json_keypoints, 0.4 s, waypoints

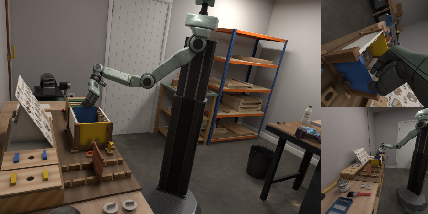R 436 -570 187, 42 -35 -83, 61 79 -3, 21, tips 19 36 148, 27 76 150, 5 76 150, -16 76 146. Base. Camera 1653 257 679, -92 -25 -29, -31 94 15
{"arm": {"points": [385.5, -527.8, 286.8, 423.6, -586.5, 187.2, 448.6, -554.1, 186.1], "thumb": [19.5, 36.0, 148.1], "index": [27.0, 76.1, 150.2], "middle": [4.9, 75.8, 149.7], "ring": [-15.7, 75.8, 145.6]}, "base": [0.0, 0.0, 0.000]}

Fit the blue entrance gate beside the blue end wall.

{"arm": {"points": [385.4, -527.9, 292.4, 423.5, -586.5, 192.8, 448.7, -553.8, 191.7], "thumb": [19.5, 35.5, 148.2], "index": [26.9, 76.8, 149.4], "middle": [4.9, 75.4, 149.9], "ring": [-15.7, 75.9, 145.6]}, "base": [0.1, 0.0, 0.000]}
